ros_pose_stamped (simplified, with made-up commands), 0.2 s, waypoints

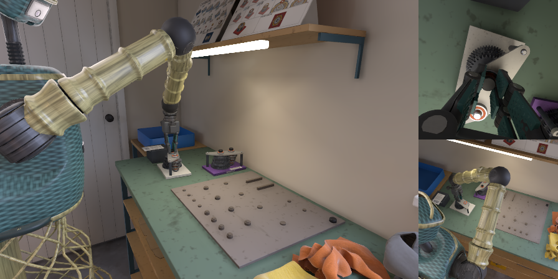R 601 228 117, 0 1 -100, 100 -3 0, 18. Base. Camera 236 -998 499, 42 87 -26, 90 -43 0
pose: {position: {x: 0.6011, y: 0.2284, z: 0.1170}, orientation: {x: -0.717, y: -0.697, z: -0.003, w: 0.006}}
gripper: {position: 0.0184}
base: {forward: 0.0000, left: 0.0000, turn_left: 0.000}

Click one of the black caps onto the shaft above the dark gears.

pose: {position: {x: 0.6004, y: 0.2279, z: 0.1198}, orientation: {x: -0.717, y: -0.697, z: -0.002, w: 0.007}}
gripper: {position: 0.0004}
